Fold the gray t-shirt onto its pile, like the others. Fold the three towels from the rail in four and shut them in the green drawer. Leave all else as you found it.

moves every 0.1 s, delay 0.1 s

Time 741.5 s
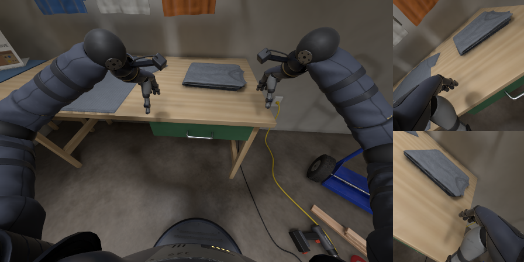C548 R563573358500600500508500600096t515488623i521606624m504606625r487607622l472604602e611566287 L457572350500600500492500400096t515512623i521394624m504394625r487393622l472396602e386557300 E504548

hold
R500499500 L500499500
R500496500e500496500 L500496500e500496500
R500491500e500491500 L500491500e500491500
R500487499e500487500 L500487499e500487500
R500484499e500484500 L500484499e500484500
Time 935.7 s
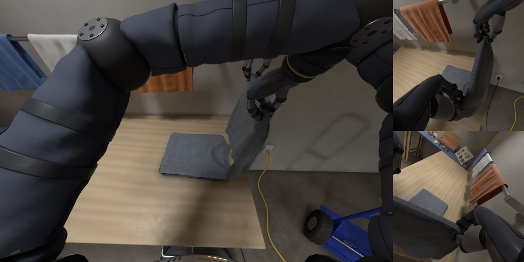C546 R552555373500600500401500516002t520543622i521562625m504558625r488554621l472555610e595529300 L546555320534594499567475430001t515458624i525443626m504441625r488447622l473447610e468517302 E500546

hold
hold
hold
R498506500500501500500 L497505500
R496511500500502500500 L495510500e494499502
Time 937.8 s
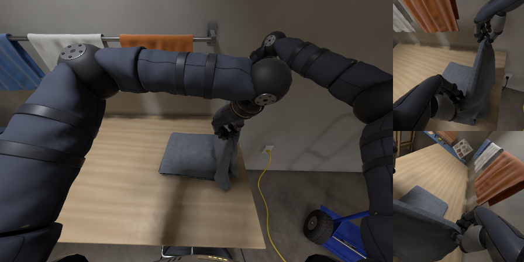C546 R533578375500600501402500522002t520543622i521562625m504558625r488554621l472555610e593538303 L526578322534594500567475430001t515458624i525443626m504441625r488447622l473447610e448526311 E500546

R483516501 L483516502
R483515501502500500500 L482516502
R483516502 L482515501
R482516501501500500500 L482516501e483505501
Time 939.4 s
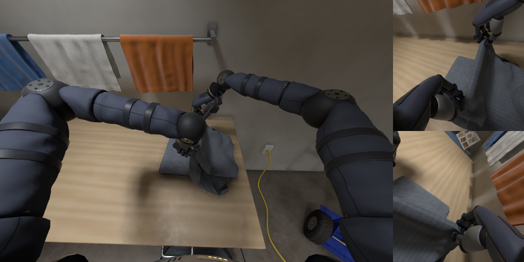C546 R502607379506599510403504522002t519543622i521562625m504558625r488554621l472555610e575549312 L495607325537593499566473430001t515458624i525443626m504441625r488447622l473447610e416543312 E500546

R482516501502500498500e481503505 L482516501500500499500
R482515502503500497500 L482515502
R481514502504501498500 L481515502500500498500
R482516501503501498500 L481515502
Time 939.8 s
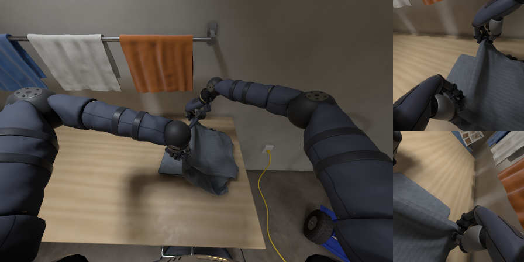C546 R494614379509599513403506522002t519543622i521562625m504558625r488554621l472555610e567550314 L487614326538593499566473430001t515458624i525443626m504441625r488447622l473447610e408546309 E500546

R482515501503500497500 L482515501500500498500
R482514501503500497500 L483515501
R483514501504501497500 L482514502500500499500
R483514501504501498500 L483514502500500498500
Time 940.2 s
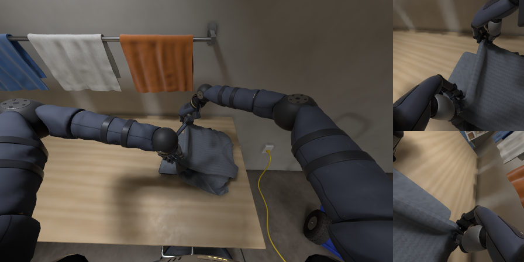C546 R486621380513598517403509524002t519543622i521562625m504558625r488554621l472555610e559553315 L480621327540591499565471430001t515458624i525443626m504441625r488447622l473447610e399550305 E500546

R483513501503500498500 L483513501
R483513501503500497500e479504499 L484513501500500499500e484504490
R484513501503500498500e479503499 L484513501500500498500e485504490
R484512502503501498500e479509499 L484513501
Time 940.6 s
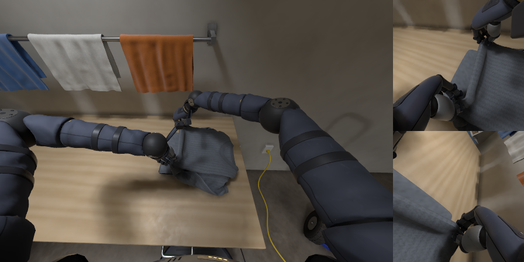C546 R479627381517596522404512525002t519543622i521562625m504558625r488554621l472555610e550556315 L472627328543591499564469430001t515458624i525443626m504441625r488447622l473447610e392554301 E500546

R484512501503501498500e482515498 L485512501500500498500
R485512501502500498500e481515497 L486512502500500498500
R487512501502500498500e482516497 L486511501500500498500
R487511501502501498500e482517496 L486511501500500498500
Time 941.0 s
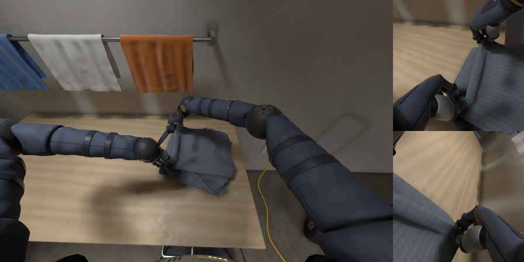C546 R472633382520595525404514526002t519543622i521562625m504558625r488554621l472555610e542561314 L466633328545589499563467430001t515459624i525443626m504441625r488447622l473447610e386556296 E500546

R487510501502501498500e481516495 L487511501
R487510501502501498500e481514493 L487510501500500498500
R488510501502500498500e480514493 L488509501
R488509501502500498500e480513491 L488509501500500499500
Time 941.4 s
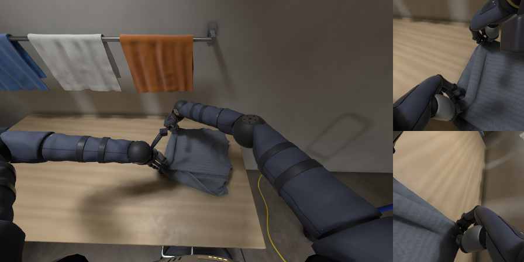C546 R467637382524593527405516528002t519543622i521562625m504558625r488554621l472555610e534568312 L460637329548588499562465430001t515458624i525443626m504441625r488447622l473447610e381558291 E500546

R489509501502501498500e478511491 L489509501500500499500
R490508501 L490508500500499498500
R493506500501500499500 L494505500
L497502500500500500500
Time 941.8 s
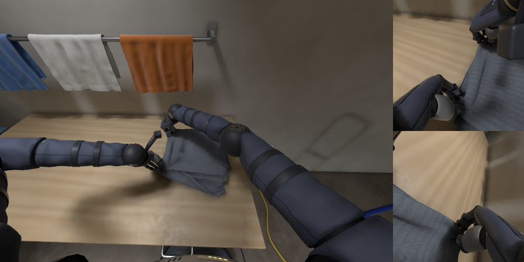C546 R462641383526592528406518529002t519543622i521562626m504558625r488554621l472555610e524572308 L456641329550587499562464430001t516458624i525443626m504441625r488447622l473447610e377559287 E500546

hold
Lm501509496
L499501501t503470485m501508496
R499501501500499502500t499514493i499488496m500496498r500504501l500505500 L499501502t502481491i496512495m500503498r500497500l499495500
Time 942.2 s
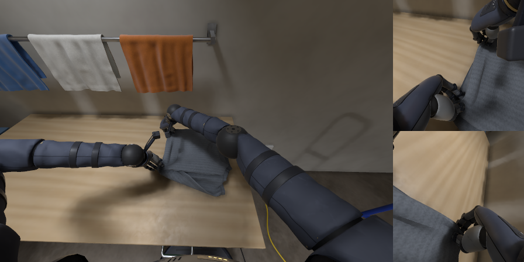C546 R461641383527592529406519529002t519543622i521562626m504558625r488554621l472555610e523573308 L455641330550587499562464430001t516458624i525443626m504441625r488447622l473447610e377560287 E500546

R498501502500499504500t497494500i499501499m500506500r500509500l500512500 L499501502t500503498i497497498m499493499r500489500l498487500
R498502502500499505500t496480502i500509500m500512500r500513500l499516500 L498501502499501500500t499518500i499488499m499488500r500485500l500482500
R498501501500498505500t497478502i500511500m500514500l500512500 L498500502t499522501i498485499m500487500l501485500
R499500501500498504500t498479501i500510500r500510500l501509499 L498498502t499522502i498485500r500491499
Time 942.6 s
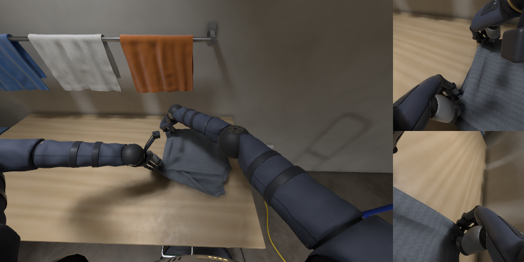C546 R461641383523593529405514528012t517537623i521564625m504564625r488562621l472566610e525573308 L455642330550587498561463430010t516462623i522439625m504436625r488438622l471435610e377559287 E500546

R500498501500499504500t499485500i500504500m500504500r500507500 L499497501t499511500i498494500m500497500r500494499l500495499
R500497501500499505500t499490500l501503500 L499497500t500502500
R499497500500499505500i500499500m500499500 L498497500t500497500i500502500
R498497500500499504500t500498500 L497497501
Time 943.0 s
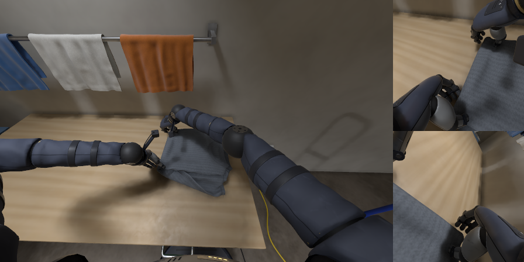C546 R460641384516594530404508526042t514516624i521573625m504573625r488572621l473575609e528574309 L454641330550587498561463430040t515482624i521426625m504427625r488428621l472426609e377559286 E500546

R498496500500499504500t500502500 L497496500t500495500r500504500l500505500
R497495500500498504500t501506500 L497495500t500492499i500503500m500502500r500505500
R498495500500498504500t501507500 L497495500t500501500i501500500m501500500r500499500l500499500
R498494500500499504500 L497494500t500503500
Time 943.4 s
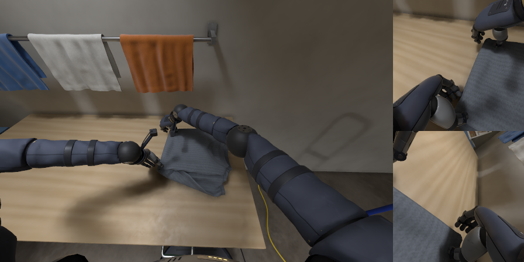C546 R459639384509595530403502523041t514516624i521572625m504572625r488573621l473575609e531575310 L453639330550586498561463430033t515476624i521428625m504428625r488431621l472429609e376558284 E500546

R497493500500499504500 L497493500m500499500
R497492500500498505500 L497493500i500499500
R498493500500498504500 L497493500
R499496500500499502500
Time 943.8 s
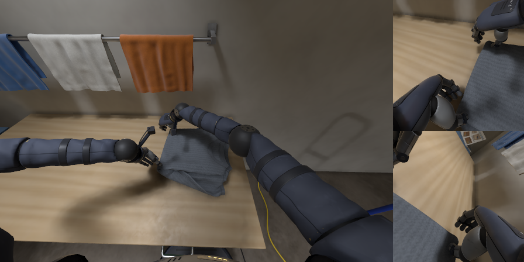C546 R457636384503595530402496521036t515521624i521572625m504572625r488573621l473575609e533575310 L451636331550587498561463430036t515479624i522428625m504428625r488427621l472425609e374557283 E500546

R500498500500500501500 L500498500
hold
hold
hold
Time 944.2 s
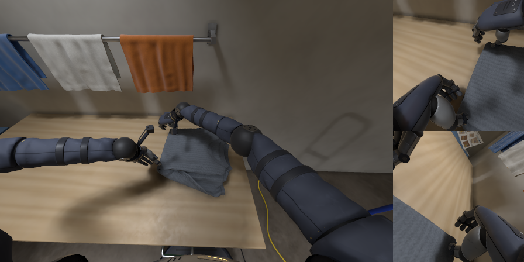C546 R457635384500595530402494521036t515521624i521572625m504572625r488573621l473575609e534575310 L451635331550587498561463430036t515479624i521427625m504428625r488427621l472425609e374556282 E500546

hold
hold
R501501500
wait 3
R504491498500502501500 L496494500501501502500
R508482496499504501500 L492488501501502505500
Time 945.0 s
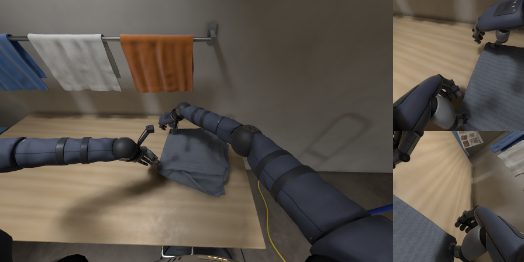C546 R457635384500595530402494521036t515521624i521572625m504572625r488573621l473575609e534575310 L451635331550587498561463430036t515479624i521427625m504428625r488427621l472425609e374556282 E500546

R511477495499505501500 L490484501502503506500
R512476494498505501500 L490483501502504506500
R513476494498505502500e526491504 L489484501502504506500e498488494
R514478494498505502500e525493503 L489485501502504506500
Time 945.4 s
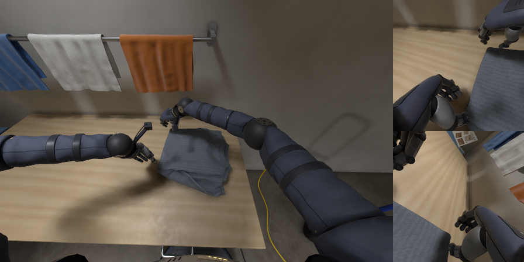C546 R461626382501596529404492527036t515521624i521572625m504572625r488573621l473575609e545570314 L446629331543590498561470427036t515479624i521427625m504428625r488427621l472425609e372553280 E500546

R517482494498506501500 L490486501502505506500
R519485494498506501500 L490488501502505506500
R520489493498506501500 L490491500502506505500
R521491493497506501500 L490492500502508503500
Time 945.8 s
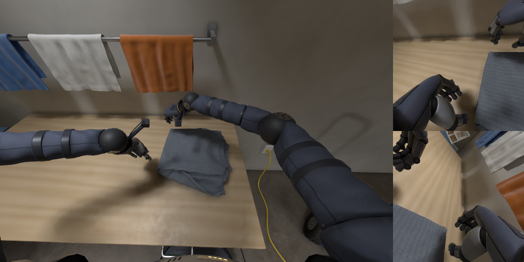C546 R469618379501596526407491536036t515521624i521572625m504572625r488573621l473575609e556566314 L441623332535594499558478422036t515479624i521427625m504428625r488427621l472425609e370549277 E500546

R523493492497507501500 L489493500502508502500
R524492492497507501500 L489493499502508502500
R526492492497507501500 L489493499502508503500
R527492492497507501500 L489493499502509503500
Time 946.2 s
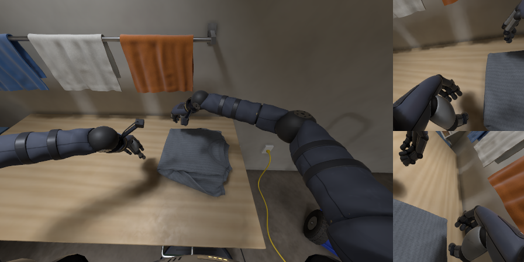C546 R478615376502597523411491545036t515521624i521572625m504572625r488573621l473575609e568564314 L437620332531595498549482415036t515479624i521427625m504428625r488427621l472425609e367548271 E500546

R529493491497507501500e528491494 L489493499502509502500
R530494491497507501500e529493492 L489493499502509502500
R531494491497507501500e528495491 L489493498502509503500
R533494490497507500500 L489493498502509503500
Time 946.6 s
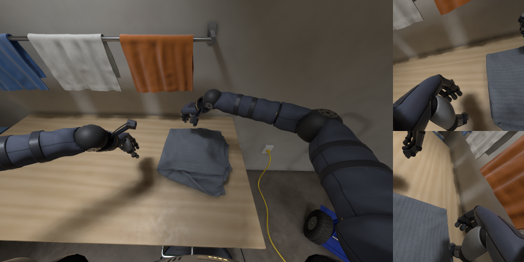C546 R491611372502598519417491555036t515521624i521572625m504572625r488573621l473575609e580561311 L431617331526596497537487408036t515479624i521427625m504428625r488427621l472425609e364549264 E500546

R534494490497507500500 L489494498502509502500
R535495490497507501500 L490495497502509502500
R536495491497507501500 L490495497502509503500
R536496491497507501500 L491495497502509503500
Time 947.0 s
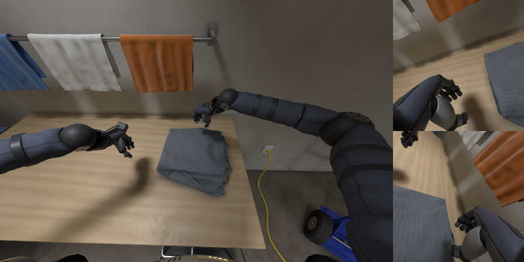C546 R506609367502599515424492564036t515521624i521572625m504572625r488573621l473575609e593560305 L426614330522597496525491404036t515479624i521427625m504428625r488427621l472425609e361550256 E500546

R537496491497507501500 L492495497502509502500
R537497490497507501500e526496481 L492496496502509502500
R537497490497507501500e525495480 L492497496502508503500
R538497491497507501500e524495479 L493497496502508502500
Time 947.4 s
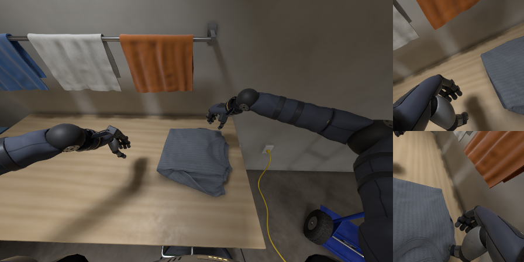C546 R522607363502599510431494572036t515521624i521572625m504572625r488573621l473575609e605559297 L422613329518598497511495401036t515479624i521427625m504428625r488427621l472425609e359551249 E500546

R538498491497507500500 L494497496502508502500
R537498491497506500500 L494498496502507502500
R536498492498506501500 L495498496502507502500
R536499492498506501500 L496498495501507502500
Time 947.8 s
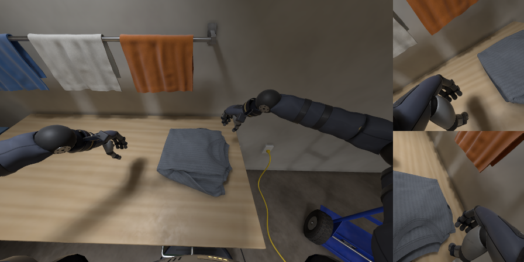C546 R538606359502600506439496579036t515521624i521572625m504572625r488573621l473575609e615558287 L419611327514599498500498400036t515479624i521427625m504428625r488427621l472425609e358553244 E500546

R534499491498505501500 L497498495501507502500
R534499492498505500500 L496499496502507502500
R532499493498505500500 L497500496502506502500
R531500494498505501500 L497500496501505502500
